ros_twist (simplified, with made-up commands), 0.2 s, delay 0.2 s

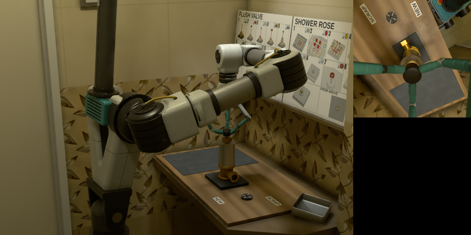R 482 58 174, 0 1 -100, -35 94 1, 29, tips 0 -20 167, 18 10 167, -19 12 167. Camera -503 -1278 727, 49 83 -27, 86 -51 -2

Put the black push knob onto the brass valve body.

twist: {linear: {x: 0.000, y: 0.000, z: 0.000}, angular: {x: 0.00, y: 0.00, z: 0.00}}
gripper: {position: 0.033}
thumb: {thumb_x: 0.000, thumb_y: -0.011, thumb_z: 0.004}
index: {index_x: 0.008, index_y: 0.005, index_z: 0.003}
middle: {middle_x: -0.015, middle_y: 0.005, middle_z: 0.004}
